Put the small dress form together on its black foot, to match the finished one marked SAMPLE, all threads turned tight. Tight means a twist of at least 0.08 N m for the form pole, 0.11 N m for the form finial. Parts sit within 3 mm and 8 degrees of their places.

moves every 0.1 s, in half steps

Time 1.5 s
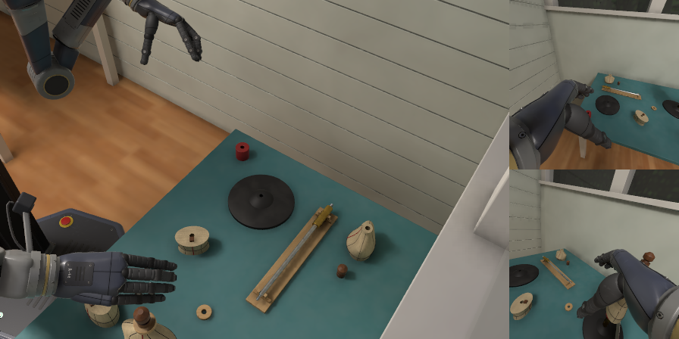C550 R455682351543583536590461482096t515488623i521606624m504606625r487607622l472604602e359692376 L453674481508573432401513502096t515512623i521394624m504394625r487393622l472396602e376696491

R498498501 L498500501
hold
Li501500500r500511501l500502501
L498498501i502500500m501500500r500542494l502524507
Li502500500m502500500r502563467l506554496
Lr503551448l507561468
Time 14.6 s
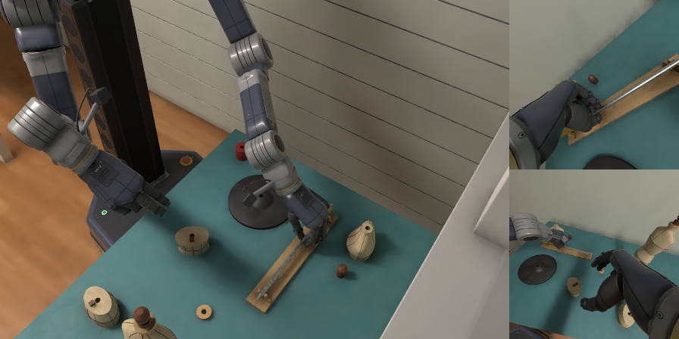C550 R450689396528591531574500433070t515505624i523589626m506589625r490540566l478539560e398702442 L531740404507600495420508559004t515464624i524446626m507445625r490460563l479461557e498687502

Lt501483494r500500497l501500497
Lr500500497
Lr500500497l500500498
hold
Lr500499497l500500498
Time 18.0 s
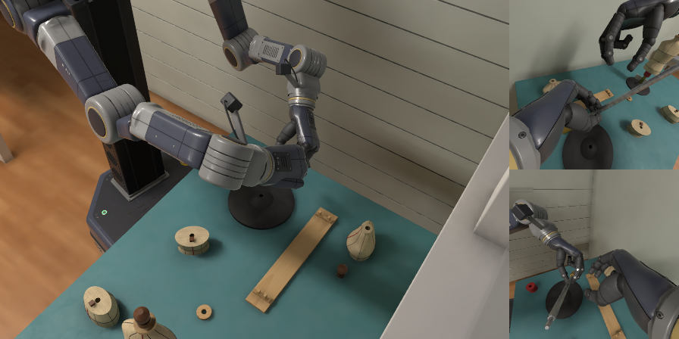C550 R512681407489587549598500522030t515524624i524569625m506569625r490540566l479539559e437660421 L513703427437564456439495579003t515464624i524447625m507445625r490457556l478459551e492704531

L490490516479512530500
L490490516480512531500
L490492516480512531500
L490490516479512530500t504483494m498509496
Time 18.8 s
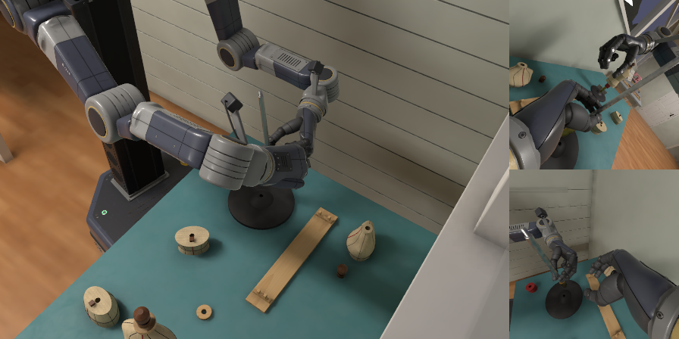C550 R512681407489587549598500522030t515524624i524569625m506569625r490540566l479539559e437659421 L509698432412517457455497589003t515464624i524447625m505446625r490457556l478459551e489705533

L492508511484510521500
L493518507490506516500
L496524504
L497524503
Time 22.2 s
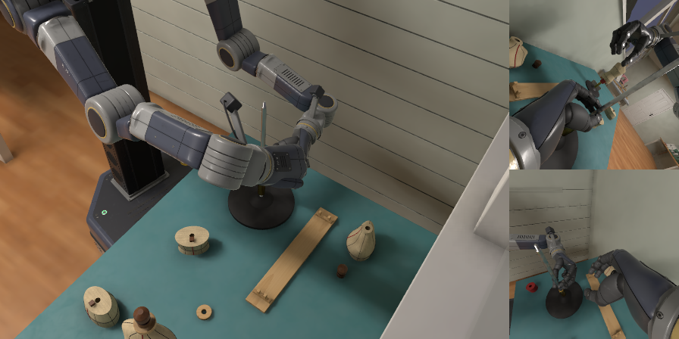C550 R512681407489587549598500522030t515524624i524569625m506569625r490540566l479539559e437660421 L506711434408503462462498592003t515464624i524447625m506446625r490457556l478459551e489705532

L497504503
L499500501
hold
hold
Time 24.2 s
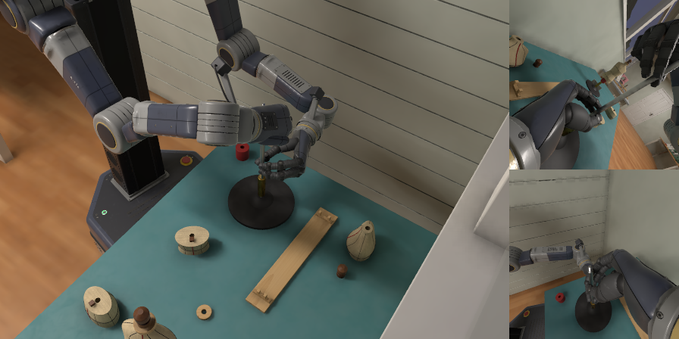C550 R506679433485581557597500525011t515534624i523560625m506559626r490540566l479539559e434678432 L506712434408503462462498592005t515466624i524446625m506445625r490457556l478459551e489705532

Rt500504500i500496500m500495500 Lt501503500i500497500m500497500
Rt500504500i500496500m500494500 Lt501504500i500496500m500496500
Rt499500500i500495500m500499499 L499500501500500497500t500506500i500490500m500492500r500502504l500501503
Ri500495500 L499498501506500486500t500503500
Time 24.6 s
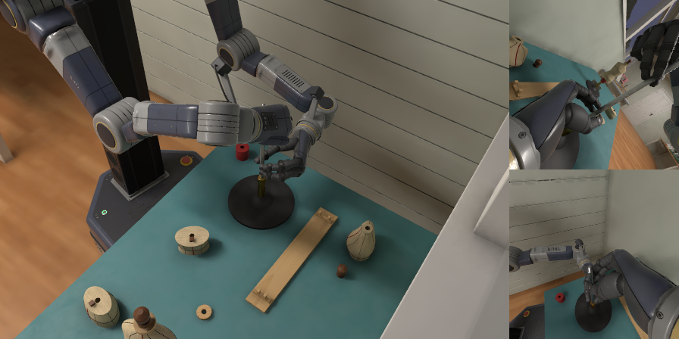C550 R506679433485581557597500525005t515536625i524556626m506555626r490540566l479539559e434678432 L506712434408503462462499592015t515470624i524441625m506440625r490457556l478459551e489705532

R496500501500506500500t500506498i500499499m500497498 L499494501511500472500t500502500r500502507l501502506
R493500501500536500500t502513496i499497498m500493498r500500498l500500498 L496496501516500465500r500500504l501501503
R492500500500568500500i499498498m500494498r500500497 L496502501516496465500r500500502l500500502
R487500501500584500500t502512496i499496498m500493497l500500497 L493510504518472465500r500500502l500500502
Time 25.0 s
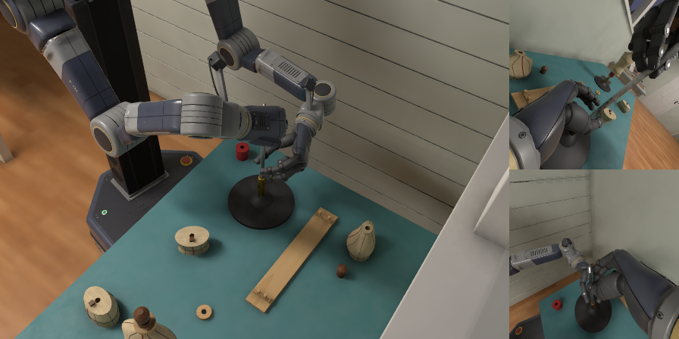C550 R506679433501581559600500499003t515537624i524556625m506555626r490540564l479540558e429686436 L506713434412529463461498592022t515472624i524435625m506435625r490459562l479460556e489706534

R487500504500586500500t502513495i499495498m499492496r500500497 L490514507520448466500m500499501
R490500507499580501500t502515495i499494498m499491496r500500497l501501498 L489512508521440470500r500500502
R493500507499574501500t503516494m499490495r500500497l501501498 L490510507521442473500r500500502l500500502
R496500504500568500500t504516494i498493497m499489494r500500497l500501498 L493510504521446479500
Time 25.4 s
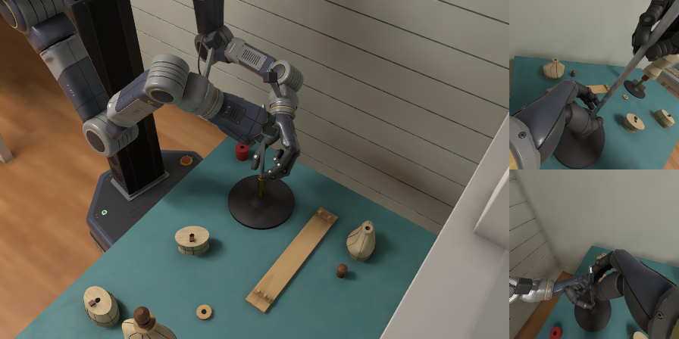C550 R505679434534581547581500442003t514538624i524555625m506556626r490540561l479540555e421697447 L506717435442554439427498568023t515472624i524435625m506434626r490459565l478461558e471710544

R496500504500562500500l500500498 L492510503521450484500r500501501
R497500506500558500500r500501497l500500498 L490510501521454484500
R497500506501560501500 L492514500521452487500l501500500
R497500506501566501500i499494498l500501498 L492516500520448492500
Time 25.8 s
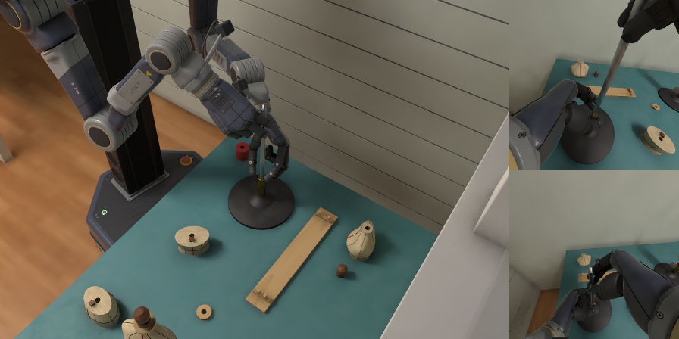C550 R505679434552581527547500412003t514538624i523555625m506555625r491541558l479541553e419701454 L505720435473569433407499537023t515472624i524435625m506434626r490460566l478461559e466710548

R497502506499572501500 L492516500517442494500
R499502507499580501500t505517494r499501499 L493518501510436499500
R499500507500574500500e545478514 L494520500504432499500
R499500504500544500500 L493522499501432499500
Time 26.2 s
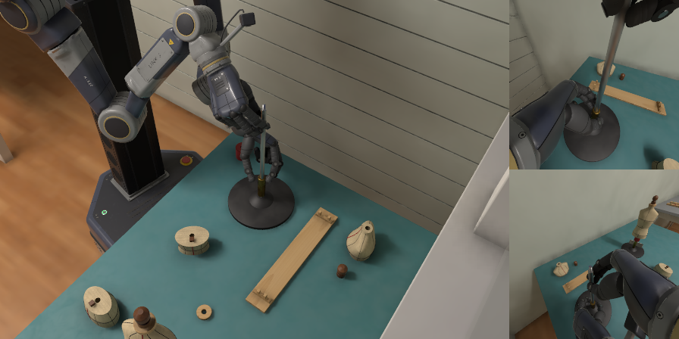C550 R505679434559581499499500400003t514538624i524555625m506555625r490541557l478541551e426698459 L505723435501575433400499498023t515472624i524435625m506434626r490460566l479461559e473709541

Rm499489495r500502499 L492522497501430499500
L492522497501430499500
L494522497500430500500
L494522497501430501500
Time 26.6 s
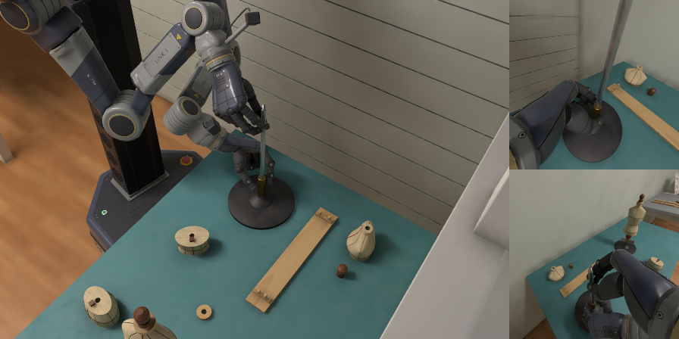C550 R505679434559580492487499401003t514537624i524555625m505554625r490543556l478542551e428698459 L505728435538574444418500443023t515472624i524435625m506434626r490460566l479461559e478705522

L494516497501440501500
L494508500501466501500
L496502501
hold
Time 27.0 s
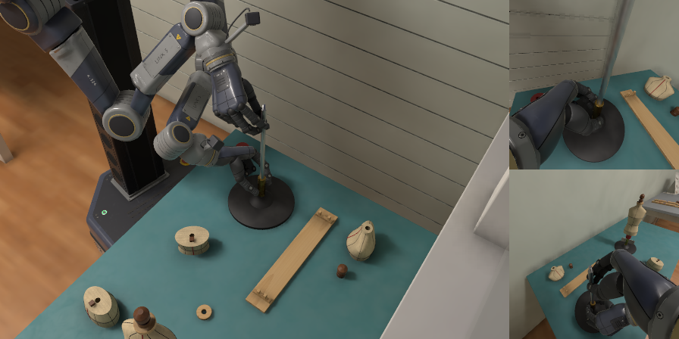C550 R505679434559580492487499401003t514537624i524555625m505554625r490543556l478542551e428698459 L504731435552574458437500422023t515472624i524435625m506434626r490460566l479461559e476700509

hold
Rt504511497i499496499m500493497 L500500500t500495500i500505500m500506499
Rt501503499i500499499m500498499 L500502500e490502501
Rt500499500i500501500m500501500 Lt500495500i500506500m500506500
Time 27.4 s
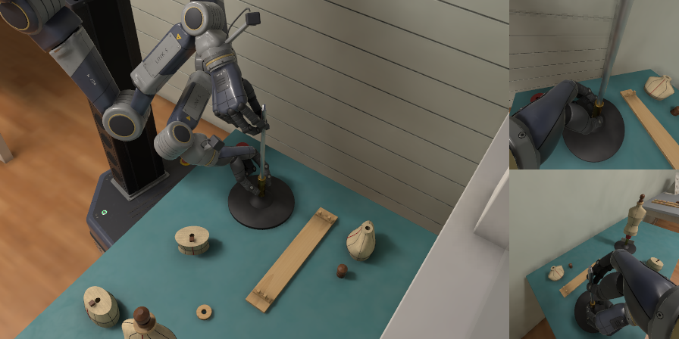C550 R504679434558581492487499401003t514536624i524555625m505554625r490543556l478542551e428697459 L505731435552574458437500422016t515469624i524438626m506438625r490460566l479461559e475700509

Rt500498500i500503500m500503500 Lt500496500i500506500m500499500
Rt500497500i500504500m500505500 Lt500499500i499502500m500501500
R500500500500496500500 L500500500500506500500t500493498i499504498m500504498r500500499l500500499
R499498499500474500500i500501500 L504502504500536500500t501487496i498507497m500508497r500500497l500500497
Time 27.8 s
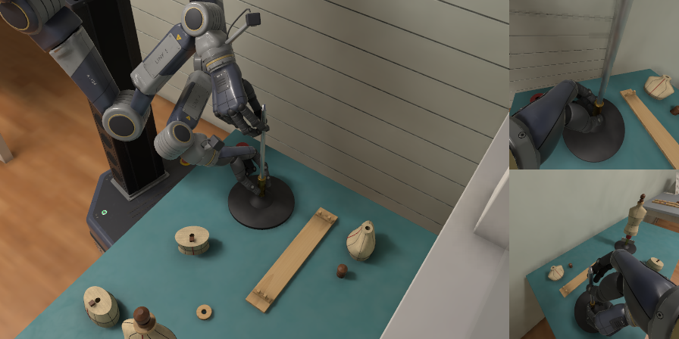C550 R505679434558581492487500401010t514534625i524558625m505558625r490543556l478542551e428698459 L504731435551574457436500423014t515467625i524439626m506438626r490460566l479461559e475701510

R499498496500448500500 L507502507500570500500t501484494i498510496m500509496
R499498496500436500500i500501500m500502500r500498502l500499501 L508500508500584500500i498508497r500500497
R500498497500436500500r500498503l500500502 L508500506499586499500t501483494i499508497m500508497r500500497l501499498
R501498496500438500500m501502500r500497503l500499503 L508500506499584499500l501499498
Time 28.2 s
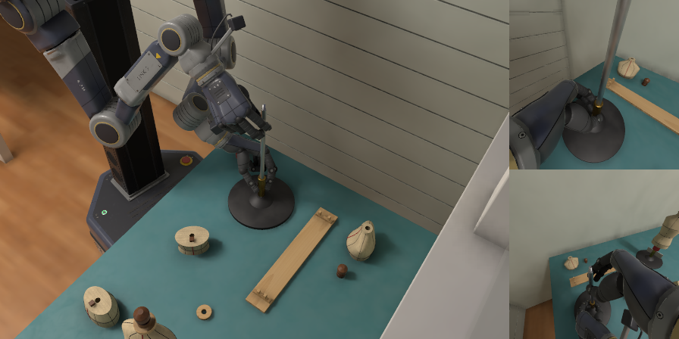C550 R505679434556581518530500405012t514533624i524559625m505560625r490541557l478541552e421700455 L505731435519575437404499471011t516466624i524441625m506440624r490460562l479460556e474709536

R500498494500440500500i500501501r500499505 L507500504499582499500t500483494r500500497l501499498
R500498494501446499500t501500500m501500500l501498504 L507500501499574499500r500500497l500500498
R501498496501454499500r500500503 L507498501499564499500
R503498497500456500500r500500502l501499503 L507498501499558499500r500499498l500500498
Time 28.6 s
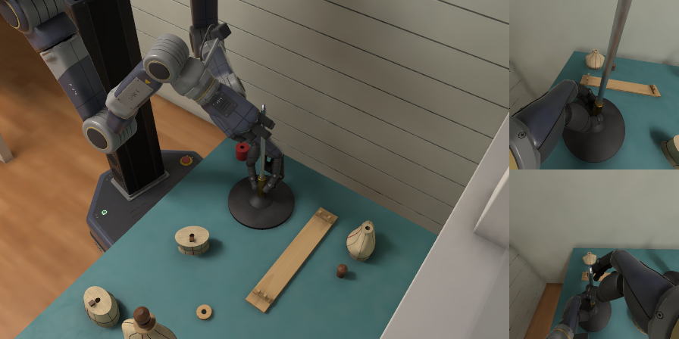C550 R505679433544581539566500425013t515533624i524561626m506561625r490540562l479539556e419699450 L505731435482575436403499526011t516466624i524441625m507440624r491460559l479460553e466710549

R501498499500456500500r500500502l500500502 L507500499497558500500
R501498499501456499500r500500502l500500502 L508498497497558500500
R501498499501456499500r500500502l500500502 L508498497500560500500m499507498r499499499l500499499
R504498499500448500500r500500502 L508500494500570500500
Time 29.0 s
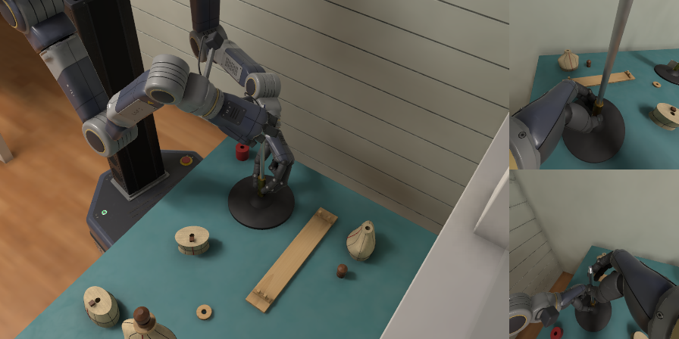C550 R505679433529581551587500451013t515533624i524560626m506561625r490540565l479539559e422696444 L506731435457575449424499564011t516466624i524441625m506440624r490459557l479459552e469710544

R504500499500440500500 L507500493500582500500
R506500500500438500500 L507500490499588501500t499483494i498507498r500499499
R506498500500438500500 L504500490499588501500e607458418
R506498500499438499500 L504498490500582500500
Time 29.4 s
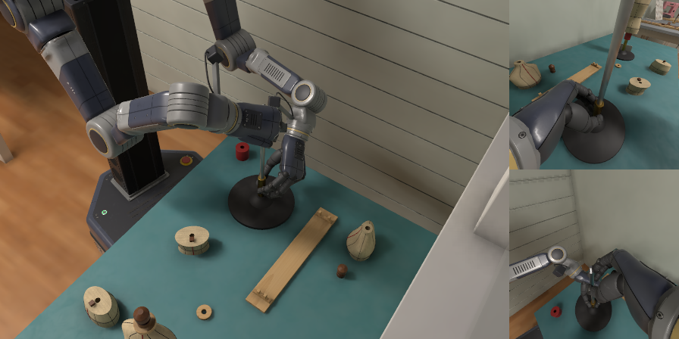C550 R505679434502581559600501495013t515533624i524560626m506561625r490540566l479539560e428686436 L506731434435574484476500597011t516467624i524441625m506441624r490458556l478459551e490704530

R503498500500442497500 L501498490500578500500
R501498501501460499500 L501498493500556500500
R500498503500482500500 L500496497500526500500
hold
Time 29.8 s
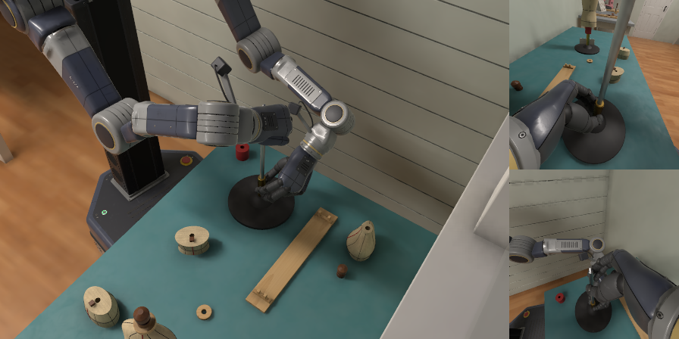C550 R506679433485581557597500526013t515533624i524560626m506561625r490540566l479539560e434678431 L506731434434574511517500599011t517467624i524441625m506442624r490458556l478459551e503694517

hold
hold
Lt498481494m500505499r500499499
hold
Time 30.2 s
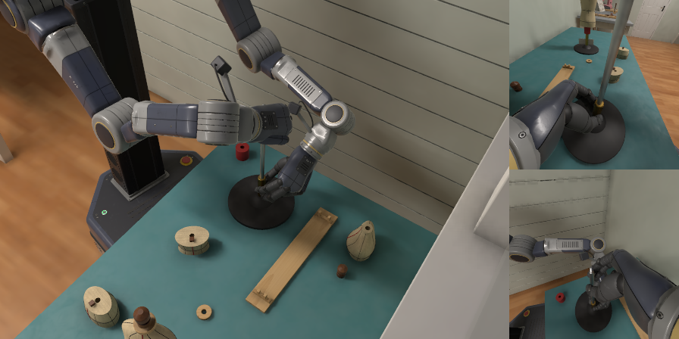C550 R505678434485581557597500526013t515533624i524560626m506561625r490540566l479539560e434678431 L506731434434574511517501599011t516467624i524441625m506441625r490458556l478459551e503694516

R500502500
hold
hold
Rt500501500i500498500m500499500 Lt498483494m500505498
R497500500t500505500i500494500m500495500 Lt499492497i500503499m500503499
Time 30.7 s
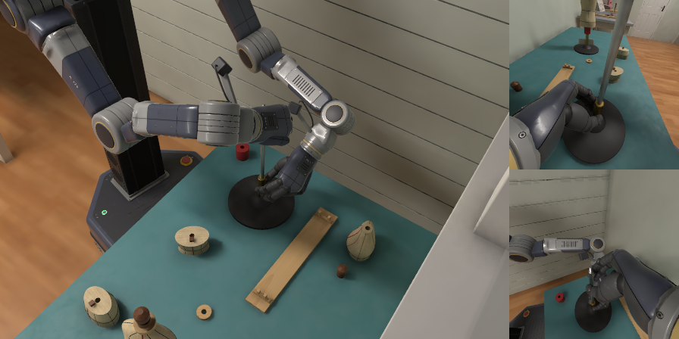C550 R506679433485581557597500525013t515533624i524560626m506561625r490540566l479539560e434678431 L506731434434574511517501599011t516467625i524441625m506441625r490457556l478459551e503694516

Lt500501500i500499500m500499500
Rt500505500i500494500m500495500 Lt500501500i500498500m500498500
R499500501t500500499i500495500m500495500 Lt500502500i500497500m500497500
Rt500504499i499497499m500498499 Lt500503500i500496500m500496500
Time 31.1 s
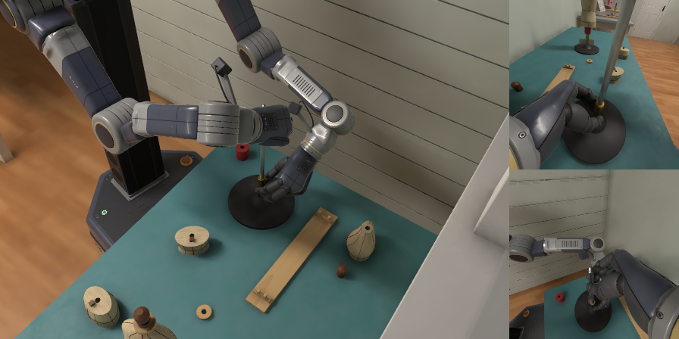C550 R506679433485581557597500525005t515536625i525555627m506556626r490540566l479539560e433678431 L507731434434574511517500599016t516470625i524439625m506439625r490457556l478459551e503694516

R499500501500506500500t501511496i498495497m500496497r500500498l500500498 L499500501500494500500t500503499i500496500m500495500r500502502l500501502
R494500500500532500500t501517494i498493496m500495496r500500497l501500497 L497500506501468499500t499502500r500501503l501503503
R490500499500560500500t501517494i498493497 L497500511501440499500r500500505l500502505
R489498500500576500500t501518494i498492497m499494497r500500497l501501497 L496498513500424500500t499500500r500501506
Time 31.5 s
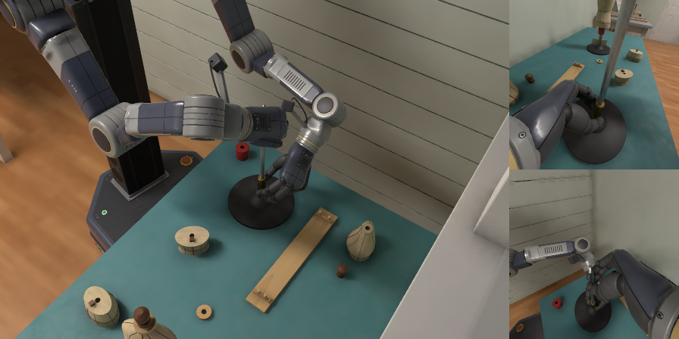C550 R505679433498581559600500503002t515538624i524554625m507556625r490540564l479539557e429685435 L507731434434575496494500600023t515473625i524435625m506434625r490458559l479461554e496701525

R490498501500584500500t502517494m499493497r500500497 L496498510500416500500t500499500r500501503
R492500503500586500500t503516494m499492496l500500498 L494500508500414500500r500500502l501500502
R492502503500586500500r500500497l500500498 L492500508500414500500r500500502
R493500504500578500500 L493498507500422500500l501500502
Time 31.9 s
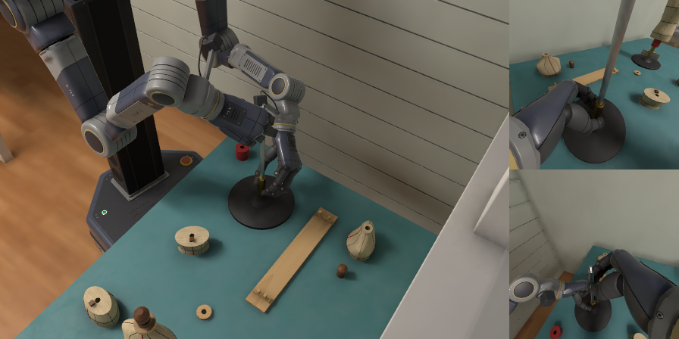C550 R505679434534581548582500442002t514538624i524554625m506556625r490540560l479540554e420697446 L506731435449575457435499576022t515472625i524435625m506434625r490459563l479461557e473709541

R494500503500568500500r500501497l500501498 L493498504499434499500r500500502l500500502
R494500503500562500500 L492500503500440500500r500500502
R494500503500558503500 L490500501500442500500
R497500503500558503500r499501498l500501499 L489500500500442500500r500501501
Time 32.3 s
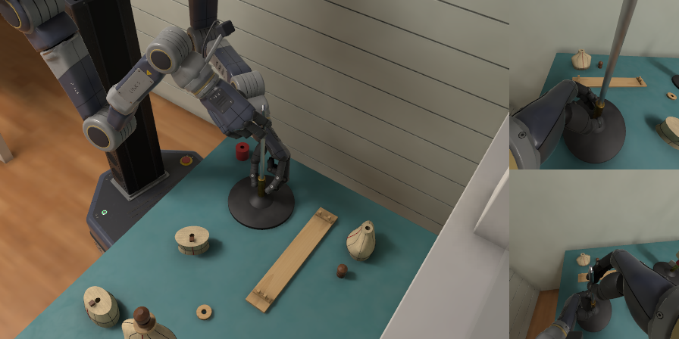C550 R505679434552581527546500411002t514538624i524554625m506556625r490541558l479540552e419701453 L506731435475575438407500537022t515472625i524435625m506434625r490459566l479461559e465710549

R497500503500558500500 L489500500500442500500
R496500504500564500500 L490500499501434499500
R497500506501574501500t504516494r500502499l500501499 L492500497501426499500
R497500503500558500500 L490500496500418500500
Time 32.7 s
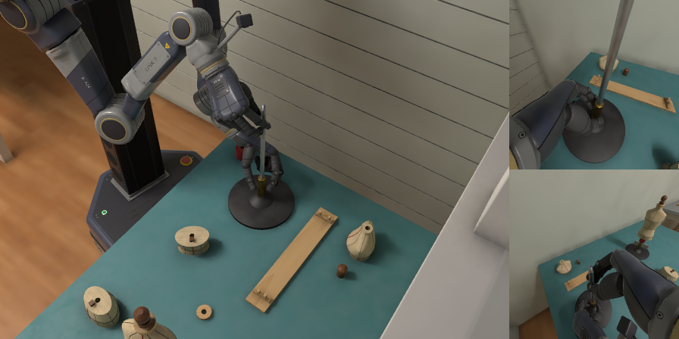C550 R505679434559581499498501400002t514538624i524554625m506556625r490542556l478542551e425699458 L505731435507575434401500490022t515472625i524435625m506434625r490460566l479461559e470710543

R497500500499526501500 L492500494500414500500
L490498493501412499500
L490498493503412500500
R497500497500500500500 L490496496503434500500
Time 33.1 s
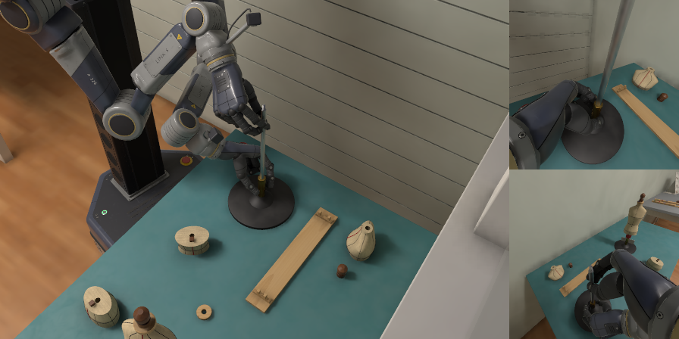C550 R505679434558581492487500401002t514538624i524553625m506555625r490543556l478542551e428697459 L506731435546574451427500432022t515472625i524435625m506434625r490460566l479461559e475703516

L493496499503470500500
hold
hold
Rm500494497 Lt500499500i500501500m500501500
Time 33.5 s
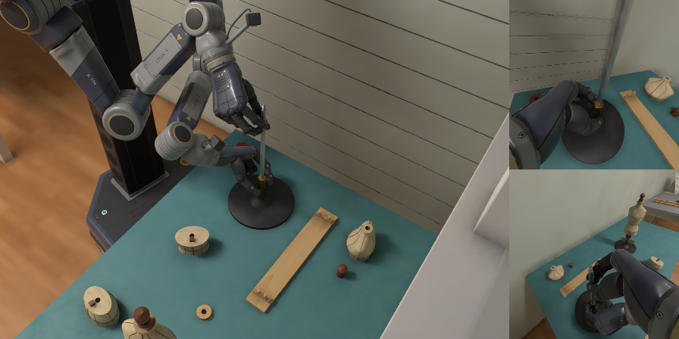C550 R505679434559581492487500401002t515538624i524553625m506555624r490543556l478542551e428698459 L505731435552574458437500422022t515472625i524435625m506434625r490460566l479461559e474700510

Rt502508498i499497499m500497499 L497500500t500494500i500505500m500505500
Rt500499500i500501500m500501500
Rt500498500i500502500m500502500 Lt500494500i500505500m500505500
Rt500497500i500503500m500504500 L499500501t500500499i500505500
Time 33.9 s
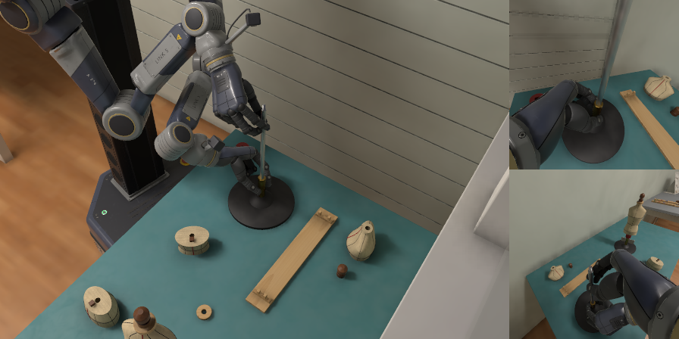C550 R505679434559581492487500401005t514536624i524554626m506555625r490543556l478542551e428698459 L505731435552574458437500423014t515468625i524439625m506438625r490460566l479461559e474700510

R497500500t500498500i500504500m500504500 Lt500498499i500501499m500501499
R499500501500496500500i500503500m500502500 L501500501500506500500t500491497i499503498m500504498r500500499l500500499
R499500499500474500500t500499499 L503502503499536501500t501484495i498505497m500506497r500500497l501500497
R499498496500448500500 L506502506499570501500t501481494i498508498m500508497
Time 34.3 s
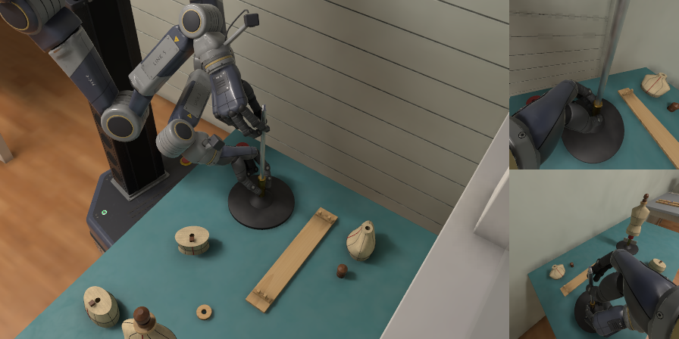C550 R505679434559581497495500400011t514533624i524558625m506559624r490543556l478542551e426698459 L505731434547574452428500430011t515466624i524441624m506439625r490460565l479461558e475703515

R499498496500436500500i500501500 L507500507500584500500r500500497l501499497
R501498496500434500500 L508500506500586500500r500500497l501500497
R503498494500438500500t500501501i500502500m500501501r500498504l500498503e477502472 L507502504500584500500i499506498l500500498
R501500496500440500500l501497505 L508502503499582499500r500500497l500500498
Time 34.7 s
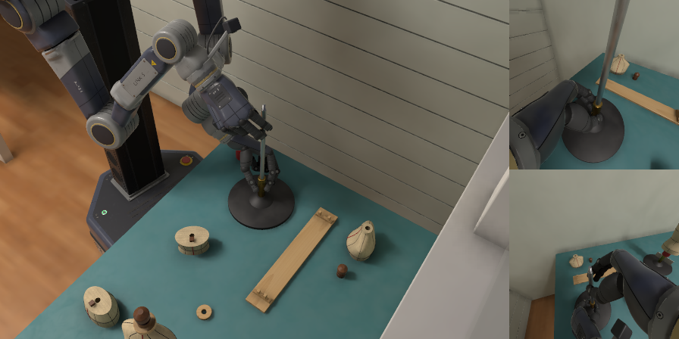C550 R505679434553581524541500409013t514532624i524559625m506559625r490543557l478542551e419700454 L505731435508575435401499486010t516466624i523442625m506439625r491460561l479461555e472709541

R501500496500446500500r500498507l500499503 L507500501499574499500
R501498496501454499500m501501500r500500504l501499505 L507500501499562499500r500500497l500499498
R501496496501456499500r500500504 L506500500499558499500
R500498497500456500500r500500502l501499504 L507500499497558500500
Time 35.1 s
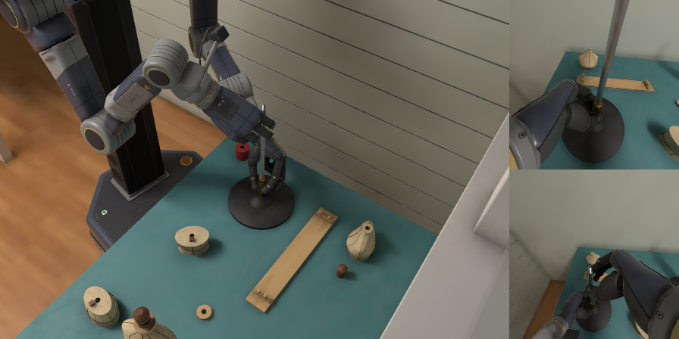C550 R505679433541581542572500430013t514533625i524560625m506561625r490541563l479539557e419699448 L505731435476575438407499536010t516465624i524442625m506439625r491460558l479460553e466709548

R501498499500456500500r500500502l500500502 L507500499497558500500r499499499l500499499
R503498500500456500500r500500502 L506500497499560499500
R504498499500448500500 L506500494500570500500
R504500499501440499500r500499501 L506500492500582500500t500483494r500499499l500499499
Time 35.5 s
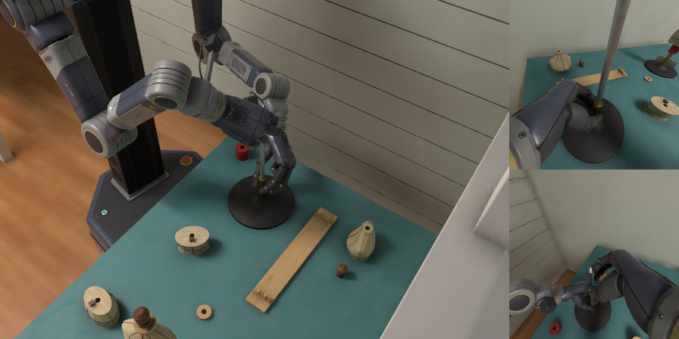C550 R505679434523581554592500460013t514533625i524560625m507561625r490541566l478539559e422694442 L506731435450575456433499574010t516466624i524442625m506439625r490459557l478459552e473709542

R506500497501438499500 L504500490500588500500
R506498500500436500500 L504500490500588500500
R506498500499438499500 L501500490500586500500r500498499
R504498501499442499500 L499500490500580500500
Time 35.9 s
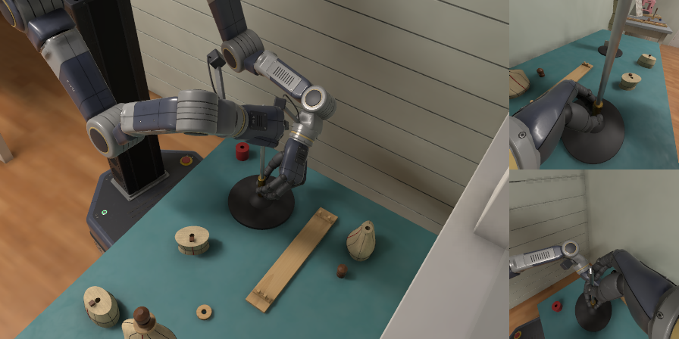C550 R505679433496581559600500507013t514533625i524560625m507561625r490540566l479539559e429683433 L506731434433574495492500600010t517467624i523443625m506441624r490458556l478458551e495701525

R501498501500460500500 L499498493500556500500
R499498501500484500500
Lt498482493m500505498
hold
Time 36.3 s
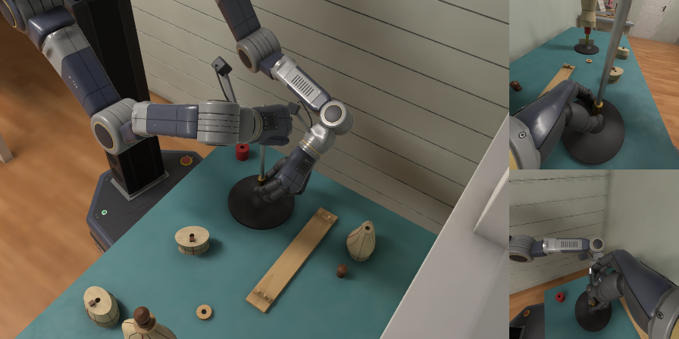C550 R506679433485581557597500525013t514533625i524560625m507561625r490540566l479539559e433678431 L506731434434574511517501599010t517467625i523443625m506441624r490457556l478458551e503694517

Rt501503500i500498500m500498500 Lt498483494i499504498
Rt501506500i500495500m500495500 Lt499493498i500502499m500502499
R499502499i500495500 Lt501500500i500499500m499500500
R497502500t500506500i500494500m500495500 Lt501502500i500498500m500499500
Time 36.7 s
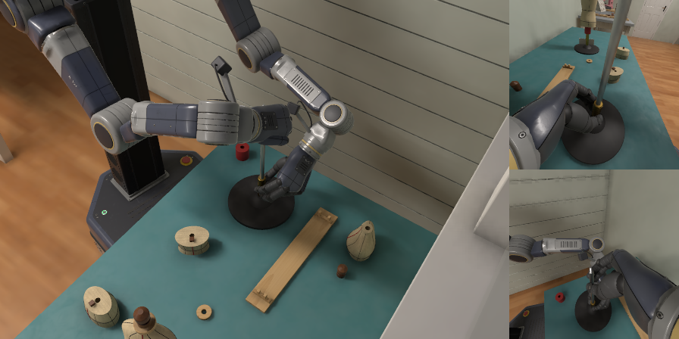C550 R505679433485581557597500525006t515537625i524557626m507558626r490540566l479539559e433678431 L506731434434574510516501599012t516468625i524442625m506440624r490457556l478458551e503694517

Rt500500499i500494500m499500500 Lt500502500i500497500m500497500
Rt500506498i499497499m499497499 Lt500503500i500496500m500496500
Rt500513495i498495497m499494497r500500497l500500498 Lm500497500
R496500501500522500500t501516494i498495496m500493496l501500497 L499500504500478500500m500499500
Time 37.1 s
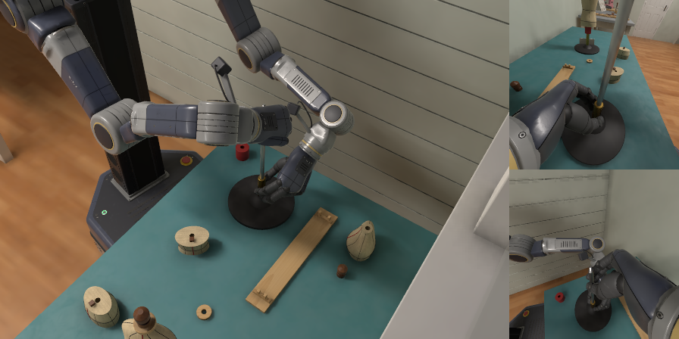C550 R505679433485581557597500525004t516537625i524555626m506557626r490540566l478539559e433678431 L506731434434574511516500599019t517471625i524438625m506437624r490457556l478458551e503694517

R492500500500556500500t501513496i498495498m500494497r500500497 L497500508500446500500i500498500m500499500r500502502l500501502
R489500500500576500500t501513495r500500497l501501497 L496500513500424500500t499500500r500502504l500502504
R490500501500584500500t501515495i498494498m499493497r500500497 L496498513500416500500i500498501m500499501r500501503l500501503
R492500503500586500500t501516494i498493497m499491496r500500497l500500498 L497498511500414500500m500499501r500501506l501501505
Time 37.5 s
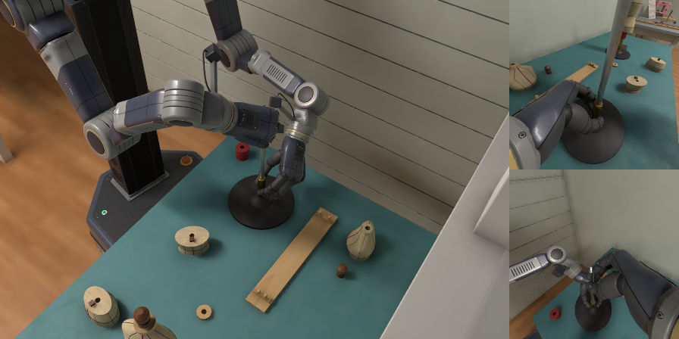C550 R505679434515581557597500475002t516539624i523555625m506557625r490540561l479540555e424691439 L506731434437574477466500594022t516472625i524436625m506436625r490459559l478460554e485706533

R492502503500586500500i499492497r500500497l500500498 L494498508500414500500l501501504
R492500503500580500500l500500498 L493498507500420500500t499500500r500501504l501501504
R493500504500570500500t501517494r500501497l500501498 L492498506500430500500r500500502
R494500503500562500500 L492500503501438499500r500500502l500500502
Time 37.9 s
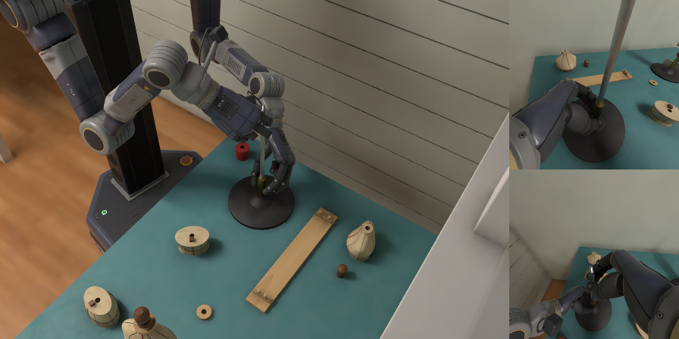C550 R505679434542581541570500429002t515539624i524554625m506557625r490540559l479540553e418699450 L506731435457574448423499563022t515472625i524435626m506435625r490460564l479461558e468709546

R494500503500560500500 L490500501501442499500
R496500504500558500500r500501499l500501499 L490500501500442500500
R496500504500558500500 L490500499500442500500r500500501
R496502504500564503500 L490500499500436500500
